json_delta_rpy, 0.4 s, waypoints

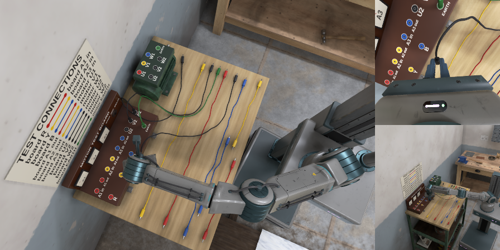R 371 -618 107, -20 -17 -96, -65 76 0, 11. Base. Camera 440 -411 1171, -25 -12 -96, -49 87 2

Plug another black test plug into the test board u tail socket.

{"arm": {"position": {"x": -55.8, "y": -88.8, "z": 15.5}, "rotation": {"roll": -15.2, "pitch": 17.0, "yaw": 10.4}, "grip": 0.05}, "base": {"forward": 0.2, "left": 0.0, "turn_left": 0.0}}
